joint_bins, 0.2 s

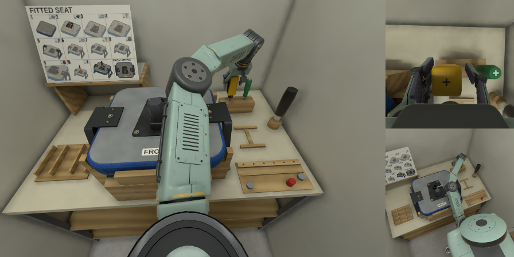R joints -3 109 108 54 83 71 128, 941 -261 897, 42 0 -91, 1 -100 1, 70. Torso joints 598. Base. Head -4 47. Camera 236 -6 1327, 68 -5 -73, -7 -100 0

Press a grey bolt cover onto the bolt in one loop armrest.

125 134 125 134 126 132 126 148 128 128 128 128 128 128
